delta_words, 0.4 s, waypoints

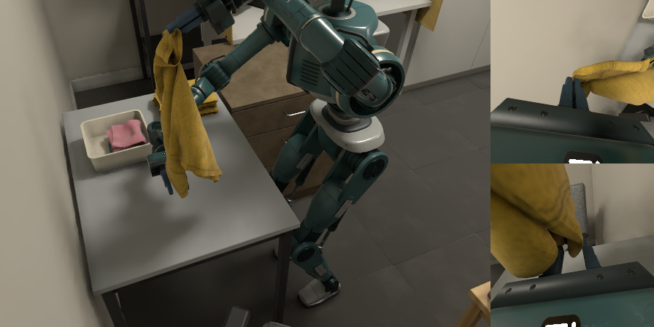R -184 859 832, 37 16 -91, -93 0 -38, 34. L -152 424 873, -84 43 -34, 40 90 16, 3. Base. Camera 988, 0 68 73, 100 0 0

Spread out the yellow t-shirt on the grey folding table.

R right 0 close 12 L right 0 tipaway 0 close 3
